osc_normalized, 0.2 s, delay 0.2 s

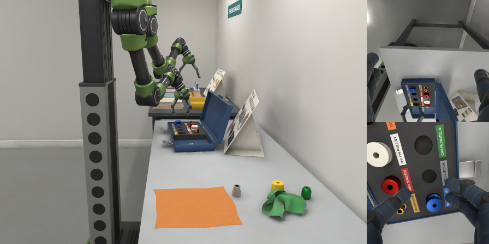R 281 275 937, -6 0 -100, -100 -5 6, 47, tips 0 -32 146, 12 31 147, -12 32 147. L 328 721 1112, 0 -21 -98, 100 0 0, 126, tips 0 75 145, 12 -74 147, -12 -74 147. Base. Camera 311 -1591 1351, -1 97 -24, 100 1 1

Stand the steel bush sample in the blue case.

[0.047, -0.255, 0.003, -0.002, -0.008, -0.086, 0.26, 0.000, 0.000, 0.000, 0.000, 0.000, 0.000, 0.000, 0.000, 0.000, 0.000, 0.000, 0.000, 0.000, 0.000, 0.000, -1.00, 0.000, 0.000, 0.000, 0.000, 0.000, 0.000, 0.000, 0.000, 0.000, 0.000, 0.000, 0.000]
